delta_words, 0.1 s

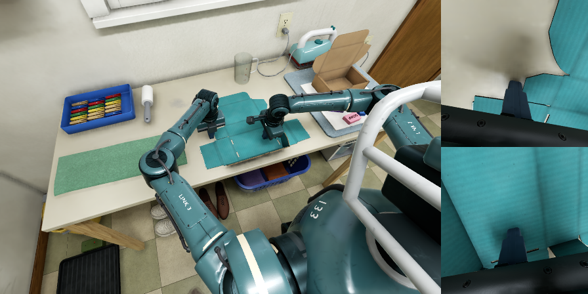R 173 690 498, -4 99 14, -31 -14 94, 0. L -55 693 506, 0 100 1, 95 0 31, 0. Base. Camera 705, -2 84 54, 100 2 0

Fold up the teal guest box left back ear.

R down 11 tipaway 0 L right 7 down 4 away 3 tipaway 0 B500500500
